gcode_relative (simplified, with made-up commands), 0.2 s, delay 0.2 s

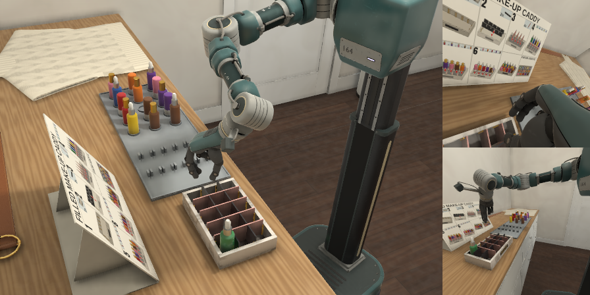R 608 -26 183, 0 0 -100, 50 -87 0, 25, tips 15 27 125, 24 67 126, 6 66 125, -10 40 66, -21 39 59. Base. Camera 1141 661 913, -52 -61 -60, -77 64 2

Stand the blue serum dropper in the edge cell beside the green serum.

G91 G1 X-8.5 Y-47.6 Z-0.3 A0.0 B0.0 C0.0 S25.2
